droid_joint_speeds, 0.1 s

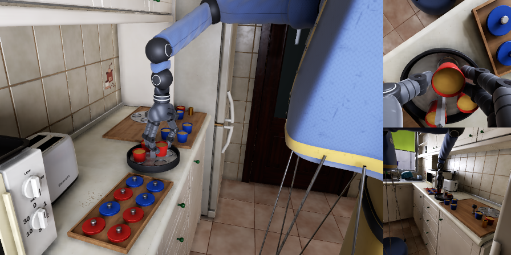R joints 91 29 -112 116 -70 -9 109, 619 -79 995, 0 0 -100, 40 92 0, 43, tips 0 -33 177, 15 32 178, -15 33 178. Torso joints 903. Base. Camera 156 759 1462, 35 -86 -38, -92 -39 4

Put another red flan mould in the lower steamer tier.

[-0.14, -0.03, -0.04, -0.11, 0.07, -0.12, -0.08, 0.82, 0.000, 0.000, 0.000, 0.000, 0.000, 0.000, 0.000, 0.000, 0.000, 0.001, 0.000, 0.000, 0.00]
